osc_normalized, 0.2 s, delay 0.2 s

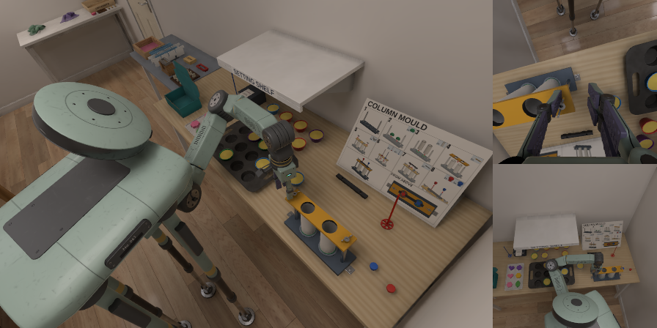R 410 -324 1009, 0 -1 -100, 57 82 -1, 45. Base. Camera -51 -628 1764, 49 48 -73, 54 -82 -18

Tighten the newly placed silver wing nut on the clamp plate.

[0.093, -0.034, 0.001, -0.004, 0.000, 0.109, 0.26, 0.000, 0.000, 0.000]
